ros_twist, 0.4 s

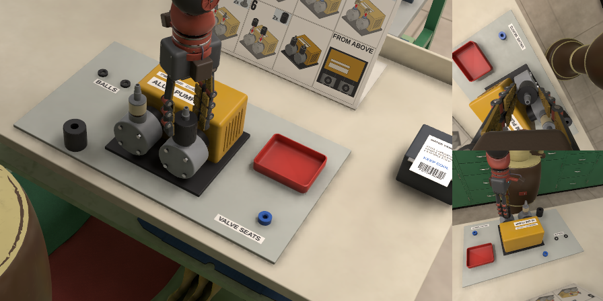R 487 -155 957, -1 0 -100, -91 42 1, 52. Camera -322 -680 1880, 61 33 -72, 55 -83 9

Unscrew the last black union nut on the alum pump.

twist: {linear: {x: 0.000, y: 0.001, z: 0.000}, angular: {x: -0.01, y: 0.00, z: -2.09}}
gripper: {position: 0.052}
